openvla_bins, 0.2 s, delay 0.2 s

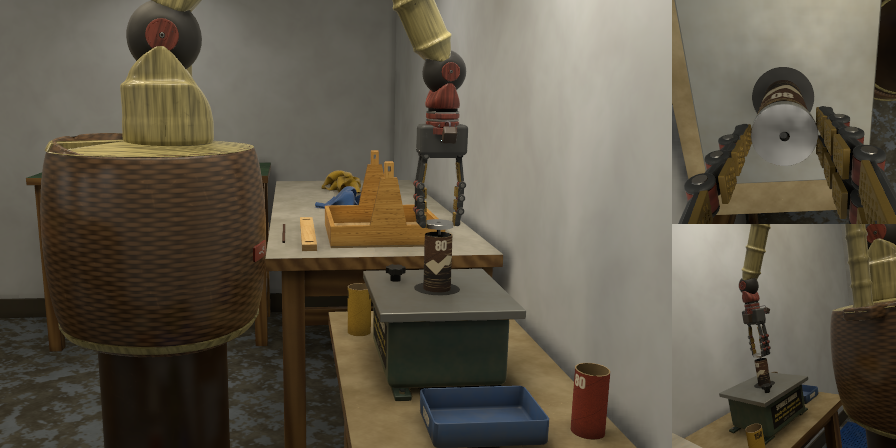R 204 -16 1339, 0 98 20, -100 1 -6, 56. Base. Camera 574, 0 -98 -20

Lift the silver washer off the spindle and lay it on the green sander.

108 131 102 128 128 128 97 128 128 128
